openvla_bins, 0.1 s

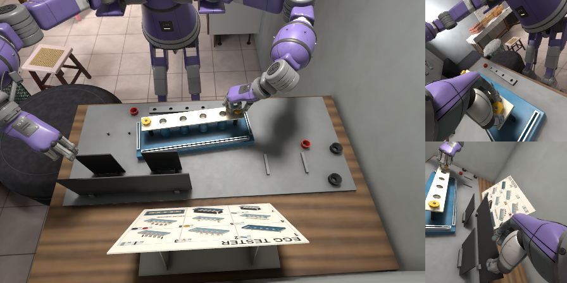R -400 22 631, -1 50 87, 88 42 -23, 38, tips 15 20 124, 24 73 126, 6 74 125, -10 40 66. L 87 -114 821, -1 50 87, 97 23 -12, 22, tips 14 -28 124, 24 -65 125, 5 -64 125, -11 -42 56. Base. Camera 797, 1 -49 -87

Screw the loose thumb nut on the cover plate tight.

128 128 128 128 128 128 103 128 128 128 128 128 128 128 128 128 128 128 128 128 128 128 128 145 158 18 128 130 128 128 128 128 128 128 128 128 128 128 128 128 128
